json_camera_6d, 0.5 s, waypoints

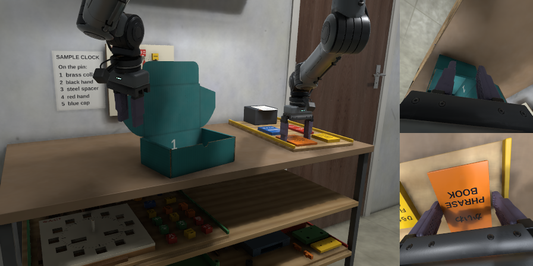R 356 18 1199, -2 97 23, -93 7 -36, 94. L -170 -36 787, -4 89 46, -82 -29 49, 40. Base. Camera 314, 1 -97 -23
{"right": {"position": [0.356, 0.018, 1.199], "rotation": [0.362, 0.221, -0.906, -0.932, 0.067, -0.356], "gripper": 0.094}, "left": {"position": [-0.170, -0.036, 0.787], "rotation": [-0.573, 0.363, -0.735, -0.819, -0.292, 0.494], "gripper": 0.040}, "base": [0.000, 0.000, 0.000]}

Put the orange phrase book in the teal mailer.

{"right": {"position": [0.356, 0.018, 1.199], "rotation": [0.362, 0.220, -0.906, -0.932, 0.068, -0.356], "gripper": 0.082}, "left": {"position": [-0.170, -0.036, 0.787], "rotation": [-0.573, 0.362, -0.735, -0.819, -0.292, 0.494], "gripper": 0.040}, "base": [0.000, 0.000, 0.000]}
